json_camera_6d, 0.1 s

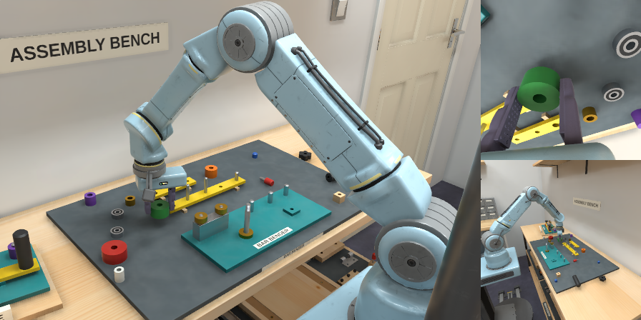R -200 106 1030, -7 90 44, -93 11 -36, 41. Base. Camera 622, 5 -89 -44
{"arm": {"position": [-0.200, 0.106, 1.030], "rotation": [0.369, 0.431, -0.823, -0.927, 0.108, -0.359], "gripper": 0.041}, "base": [0.000, 0.000, 0.000]}

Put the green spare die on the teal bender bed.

{"arm": {"position": [-0.160, 0.097, 1.035], "rotation": [0.554, 0.397, -0.732, -0.830, 0.195, -0.522], "gripper": 0.030}, "base": [0.000, 0.000, 0.001]}
